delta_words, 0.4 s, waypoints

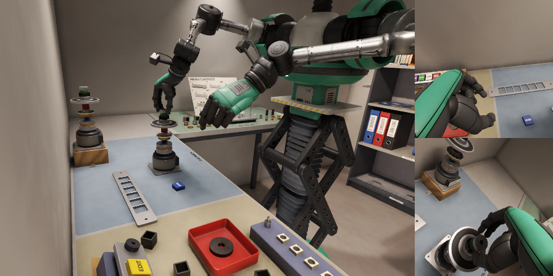R -144 180 860, 1 100 0, -68 0 73, 35, tips 16 21 124, 24 71 125, 6 71 125, -10 41 59, -22 40 52. L 17 158 599, -33 87 35, 73 0 68, 19, tips 15 -23 124, 15 -71 126, 6 -43 74, -10 -41 66, -21 -39 59. Base. Camera 408, 2 31 95, 100 -5 0

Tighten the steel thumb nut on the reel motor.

R right 1 away 1 ccw 52t499501500i500501500m500500500r500500505l501498507 L down 1 tipaway 0 close 1t500500500i500501500m500500500r500500500l500500499 B500500500
